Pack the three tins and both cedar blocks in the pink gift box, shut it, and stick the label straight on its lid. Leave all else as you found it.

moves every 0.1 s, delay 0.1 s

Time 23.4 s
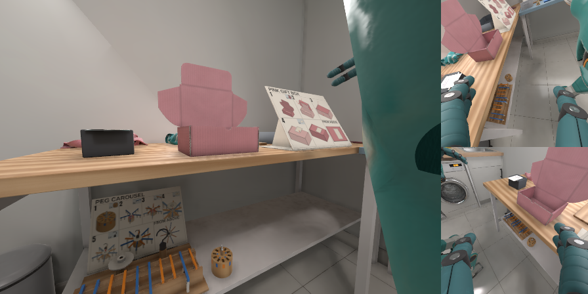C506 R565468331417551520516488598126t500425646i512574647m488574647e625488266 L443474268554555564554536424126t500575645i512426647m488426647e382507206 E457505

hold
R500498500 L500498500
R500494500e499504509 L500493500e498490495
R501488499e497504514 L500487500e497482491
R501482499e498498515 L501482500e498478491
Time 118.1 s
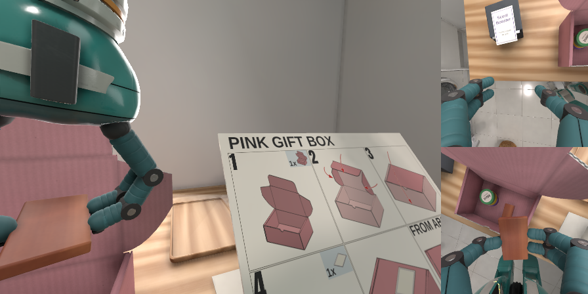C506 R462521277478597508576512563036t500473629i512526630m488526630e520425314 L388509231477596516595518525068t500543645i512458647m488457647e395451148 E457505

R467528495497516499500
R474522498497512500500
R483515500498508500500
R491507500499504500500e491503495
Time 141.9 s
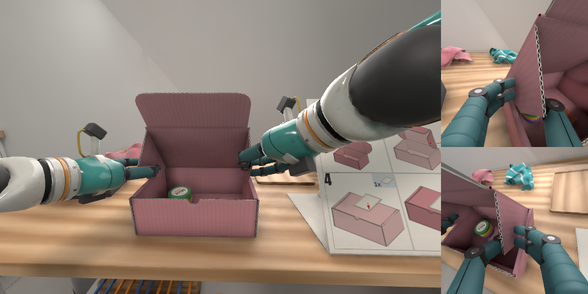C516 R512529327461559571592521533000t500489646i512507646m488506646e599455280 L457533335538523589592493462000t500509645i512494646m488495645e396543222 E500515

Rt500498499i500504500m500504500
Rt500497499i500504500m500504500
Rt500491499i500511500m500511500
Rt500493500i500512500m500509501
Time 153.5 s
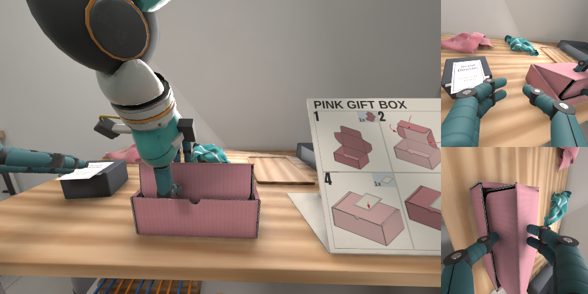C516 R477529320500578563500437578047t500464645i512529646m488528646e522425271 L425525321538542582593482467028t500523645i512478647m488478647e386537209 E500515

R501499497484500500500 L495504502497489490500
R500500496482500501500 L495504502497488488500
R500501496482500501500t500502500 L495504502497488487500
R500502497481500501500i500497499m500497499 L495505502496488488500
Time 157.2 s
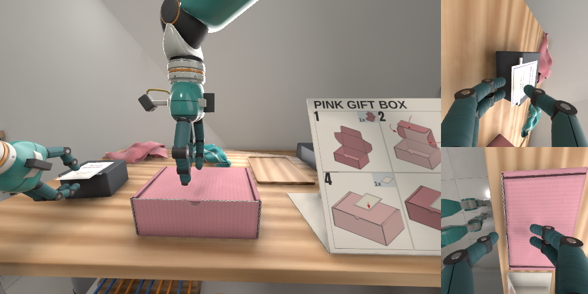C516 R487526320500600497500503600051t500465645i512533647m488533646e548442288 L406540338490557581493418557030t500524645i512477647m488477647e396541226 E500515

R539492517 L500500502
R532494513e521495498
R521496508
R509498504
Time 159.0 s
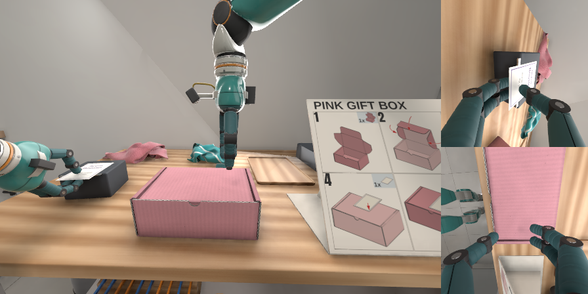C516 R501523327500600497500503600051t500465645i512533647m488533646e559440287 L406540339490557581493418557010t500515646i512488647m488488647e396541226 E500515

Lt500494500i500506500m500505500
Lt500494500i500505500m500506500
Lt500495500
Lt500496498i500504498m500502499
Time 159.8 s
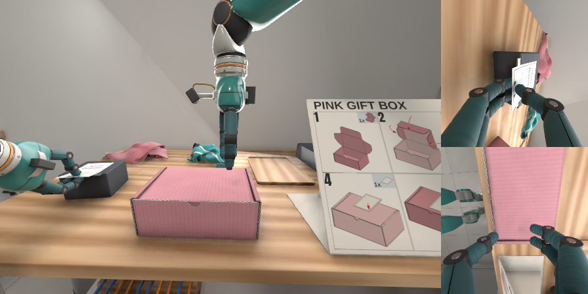C516 R501523327500600497500503600051t500465645i512533647m488533646e559440287 L406540339490557581493418557000t500509645i512495646m488495646e396541226 E500515

Li500508497
hold
hold
hold
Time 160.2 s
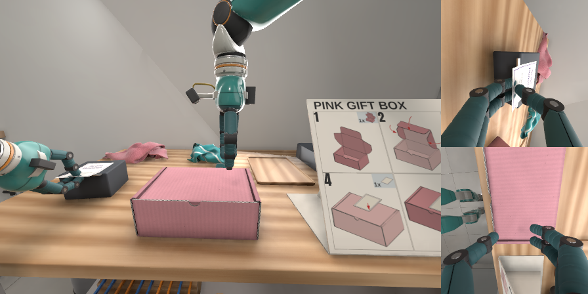C516 R501523327500600496500504600051t500465645i512533647m488533646e559440287 L406540339490557581493418557000t500509645i512495647m488495646e396541226 E500515

hold
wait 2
R502499501500503501500t500505500i500495500m500496500 L500496500
R503498502499507501500 L500491501
R505497503498512502500i500495500m500496500 L500488502
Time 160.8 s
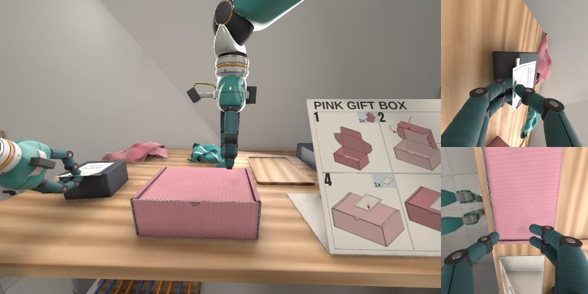C516 R502523327499600496505504600045t500468645i512530647m488531646e559440287 L406538339490557581493418557000t500508645i512495646m488495646e395541227 E500515

R507497503497515503500t500504500i500495500m500496500 L500487502
R508497503497516503500t500504500i500495500m500496500 L500485504
R508496504497517503500t500504500i500495500m500496500 L499484505
R508496504496517504500t500504500i500495500m500496500 L499482506
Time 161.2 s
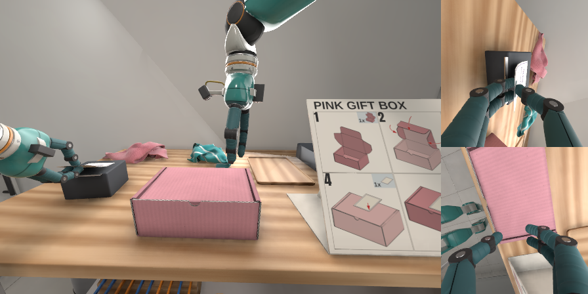C516 R505521329493599493529509595036t500473645i512525647m488527646e564440287 L406532341490557581493418557000t500508645i512495646m488495645e394539231 E500515

R507497504496517504500t500504500i500495500m500496500 L499481508
R507497505497518504500t500504500i500495500m500496500 L499479509
R507497504497518503500t500504500i500495500m500496500 L499476509
R508497503497517503500t500504500i500495500m500496500e509496497 L500473507
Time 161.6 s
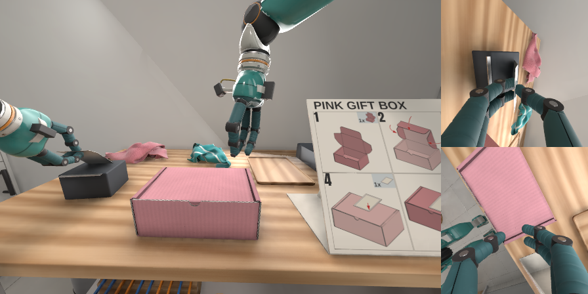C516 R508520330485598491552516584026t500477645i512519647m488522646e569441286 L405523344490557581493418557000t500508645i512495646m488495645e393534239 E500515

R507497503497517504500t500504500i500495500m500496500e509495497 L502473506
R507496504497517504500t500504500i500495500m500496500 L510479502
R508497503496517503500t500504500i500495500m500496500 L520487498
R507496503497517503500t500504500i500495500m500496500 L533493495500501500500e503495510
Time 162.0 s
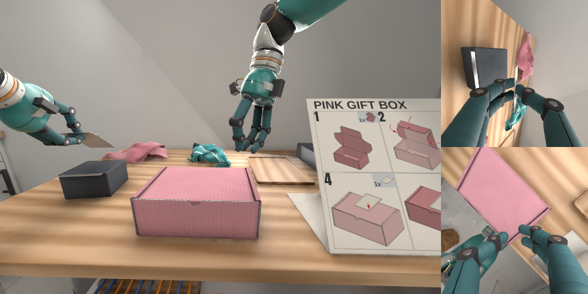C516 R511518332477597491571524566016t500482645i512513647m488517646e573439285 L410513345490557581493418557000t500508645i512495646m488495645e393530246 E500515

R507497503497517504500t500504500i500495500m500496500 L544497492500502500500i500508496m500505498e495489509
R507496504497517504500t500504500i500495500m500496500 L549498489501502500500e491483512
R508497504497517503500t500504500i500495500m500496500 L552499488500503499500e492480517
R507497504497517503500t500504500i500495500m500496500 L552499489500503499500e497478522
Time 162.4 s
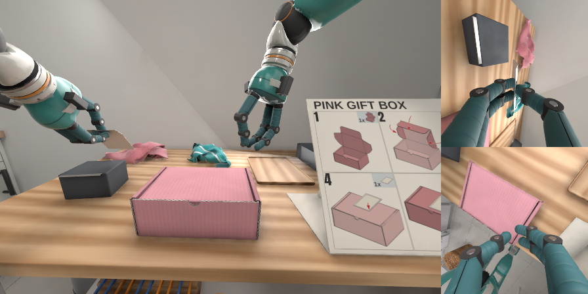C516 R514516334469595493584530544006t500487645i512507647m488513646e578438283 L431513341492557582495418557000t500508645i512496646m488495646e391524252 E500515

R507496503497517504500t500504500m500496500 L553499489500503500500e503476526
R508496503497518504500t500504500m500496500 L553499488500503500500e509475530
R508497503496517503500t500504500m500496500 L553499488500503499500e514475532
R507497503496516503500t500504500m500496500 L553500488e520475533
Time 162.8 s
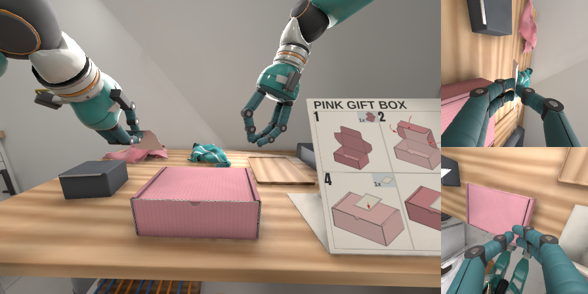C516 R517515335463593497591537519000t500492645i512504647m488508646e583436281 L454512336495557582497418557000t500508645i512496646m488495646e394513265 E500515

R506496504498515503500t500499500m500501500 L553499489499503499500e526473533
R506497503498511502500t500503499i500497499m500498499 L553499489499503500500e530472532
R503499501498507502500t500507497i500494497m500495498 L552500488499503500500e534471531
R501500501499504501500t500510495i500492496m500492497 L550499488e535470528
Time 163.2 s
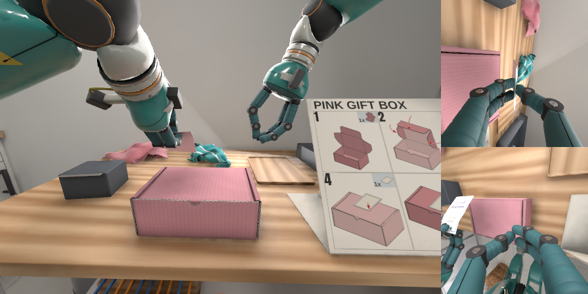C516 R519513336459591501591540502000t500494645i512503646m488506646e585435280 L477512331498557582499418557000t500508645i512496646m488495646e407501279 E500515

Rt500506497i500494497m500496498 L545500490500502499500e535470523
R500499500t500501500i500499499m500501500 L535499492500502500500e527474516
Rt500500501 L522500495499502500500e518481510
Rt500501500 L511500497e508490505
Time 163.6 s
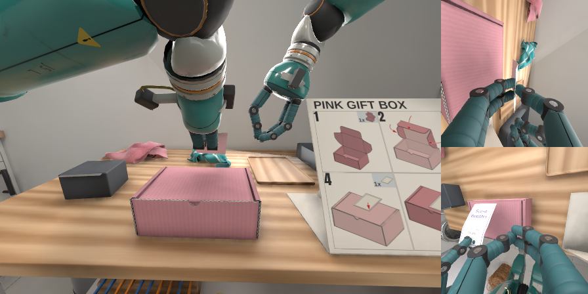C516 R519513336459591502591541501000t500495645i512503646m488505645e585435279 L493512328499557582500418557000t500508645i512496646m488495646e419490287 E500515

R500501500t500501499 L503501499
hold
hold
hold
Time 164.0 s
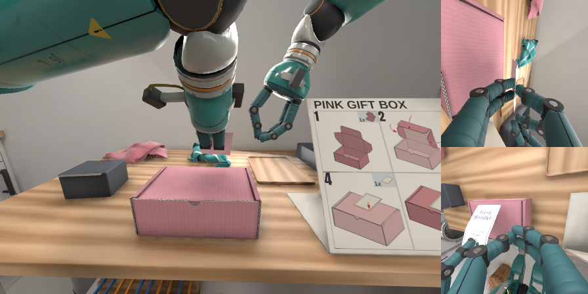C516 R519513336459591502591541501000t500495644i512504646m488506645e585435279 L494512328500557582500418557000t500508645i512496646m488495646e420489287 E500515

Rt500501500
L499505499e498498500
L496513498e495496499
L495518496e494494499
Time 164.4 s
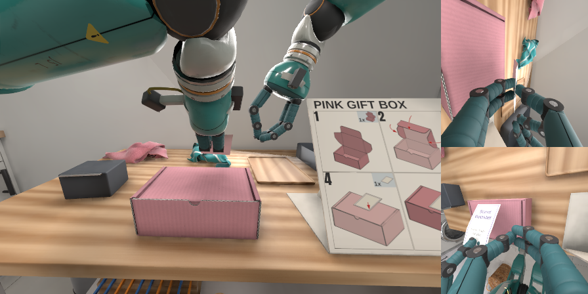C516 R519514336459591501591541501000t500495645i512504646m488506645e585435279 L493515327500557582500418557000t500508645i512496646m488495646e419488287 E500515

L496520494499500500500e495493500
R496502501 L497519493498500500500e497492501
R490506502 L499517491497500500500e500491502
R481511503 L500515491495500500500e501490502
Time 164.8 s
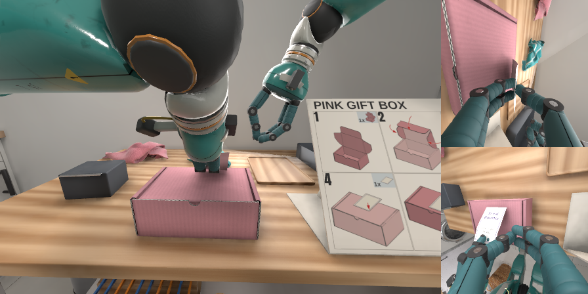C516 R517515337459591501591541501000t500495645i512504646m488506645e584436280 L491523324499559581500419559000t500508645i512496646m488495646e418485287 E500515

R473516505 L500515493494501500500e501489502
R467520506 L499515495495500500500e501493502
R463523506 L499515496495500500500t500489495i500507498m500505499
R464520505 L500511497496500500500
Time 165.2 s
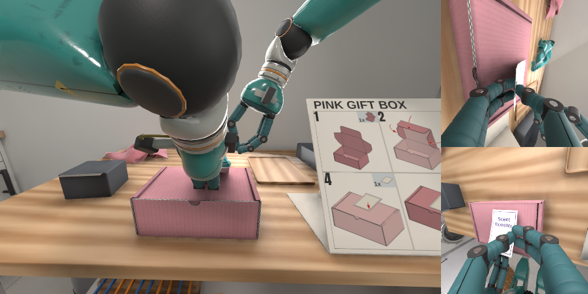C516 R503523339460591501591540501000t500495645i512504646m488506645e572441286 L491530321500565576500424565000t500508645i512496646m488494646e418483288 E500515

R468518504 L500504499498500500500
R475515502
R483511500
R489506500
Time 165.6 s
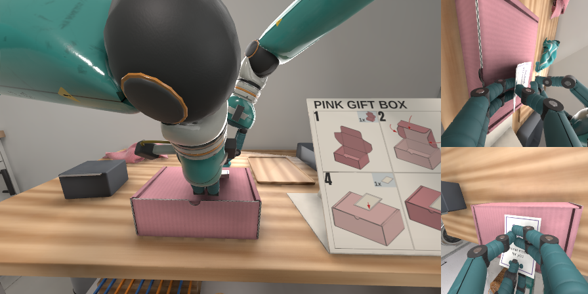C516 R492530340460591501591540501000t500495645i512504646m488506645e563446289 L491531321500567575500425567000t500508645i512496647m488494647e418483288 E500515

hold
R499501500 Lm500507497
hold
hold
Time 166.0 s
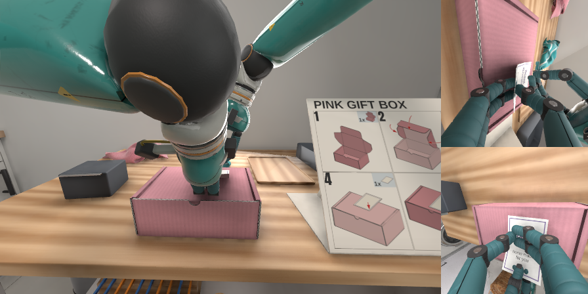C516 R490530340459591502591541501000t500495645i512504646m488506645e562447290 L491531321500567575500425567000t500508645i512496647m488495646e418483288 E500515

R500505503 L499500500500498500500
R500510506 L498500500500497500500
R501512505
R500510503 L499500500
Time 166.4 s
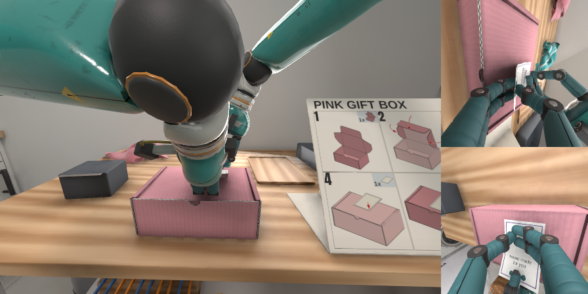C516 R491534341459591501591541501000t500495645i512504646m488506645e561450291 L491531321498567574498425567000t500508645i512496647m488495646e419483288 E500515

R500508501
R500507500
Ri500498500
hold
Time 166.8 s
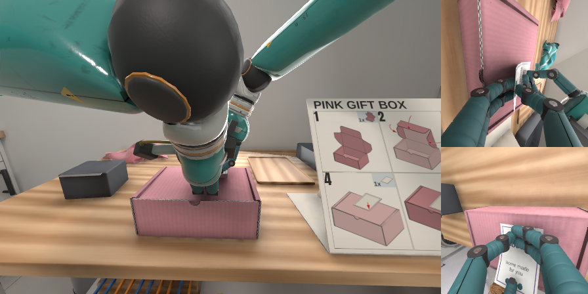C516 R490536342459591502591541501000t500495645i512502645m488505645e561452291 L491531321498567575498425567000t500508645i512495647m488495646e419484288 E500515

hold
hold
Li500508496m500505498
hold
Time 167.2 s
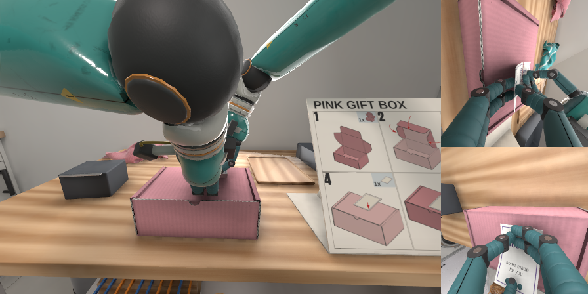C516 R491536342459591502591541501000t500494645i512502646m488504645e561452291 L491531321498567575498425567000t500508645i512495647m488495646e419484288 E500515

L500499500
hold
hold
Lt500492496i500506497m500504498
Lt500497499i500502499m500501500
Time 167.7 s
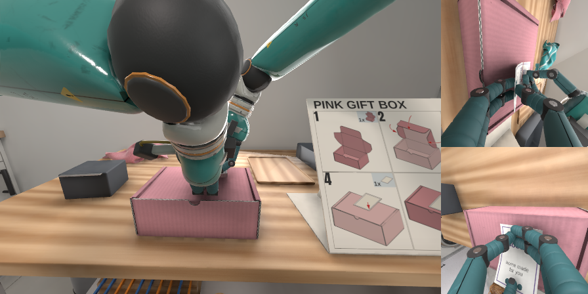C516 R491536342459591502591541501000t500494645i512502646m488504645e561452291 L491531321498567575498425567000t500508645i512495647m488495646e419483288 E500515

Rt500501499i500501500 Lt500501500i500499500m500499500
Ri500501500 Lt500502500i500498500m500498500
Lt500503500i500496500m500497500
Lt500504500i500495500m500496500
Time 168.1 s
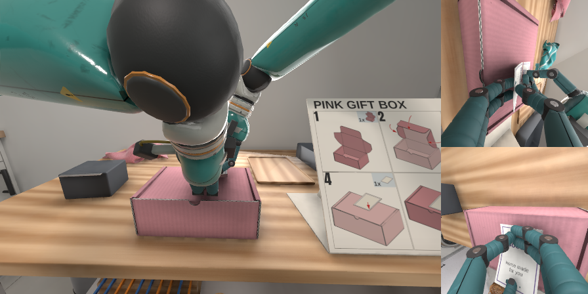C516 R490536342459591502591541501000t500494645i512502645m488504645e561452291 L491531321498567575498425567001t500510645i512493647m488492647e419483288 E500515

Ri500500501 Lt500508500i500488500m500490500
Lt500506500i500488499m500489499
Li500489499m500491499
Li500493499m500494500
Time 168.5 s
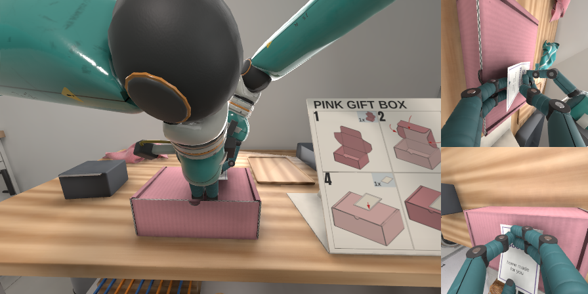C516 R490536342459591502591541501000t500494645i512501645m488504645e561452291 L491531321498567575498425566019t500517646i512482647m488481646e419483288 E500515

Ri500501500m500501501 Lm500499500
R500503499 Lm500502500
Li500499499m500504500
Li500501500m500504500
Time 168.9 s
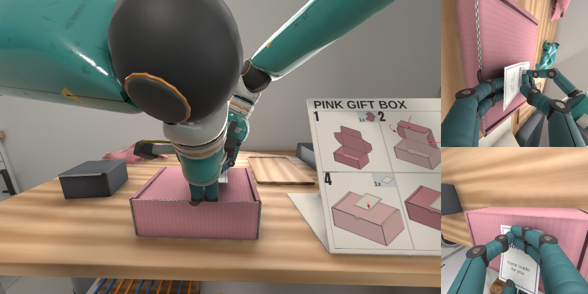C516 R490536342459591502591541501000t500494645i512502645m488504645e561452291 L491531321498567575498425566021t500518646i512478646m488481646e419483288 E500515

Li500504500m500503500
Li500504501m500502500
L500499498t500506500i500497500m500495500e501496501
L500497491i500496500m500493500e503489502
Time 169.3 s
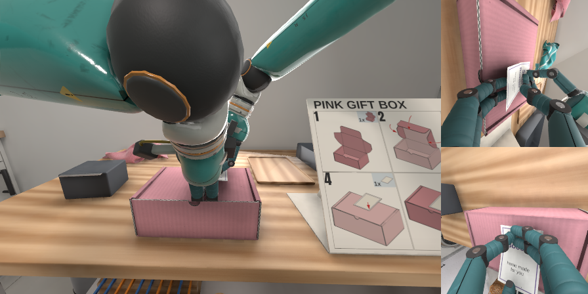C516 R490536342459591502591541501000t500494645i512502645m488504645e561452291 L491531321498567575498425566020t500519646i512481646m488483647e419483288 E500515

L500496483t500505500i500496500m500493500e506484503
L499494479e507481503
L496494481499500500500m500499500e503482502
L488491488497500500500e491485499
